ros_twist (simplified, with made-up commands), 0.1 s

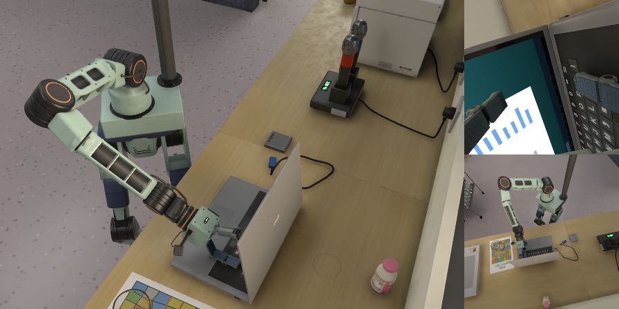R 649 267 70, 56 72 -41, -27 -31 -91, 133. Camera 1216 119 1074, -68 13 -72, 19 98 0

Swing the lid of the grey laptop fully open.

twist: {linear: {x: 0.001, y: -0.008, z: 0.082}, angular: {x: 0.55, y: -0.38, z: -0.02}}
gripper: {position: 0.133}
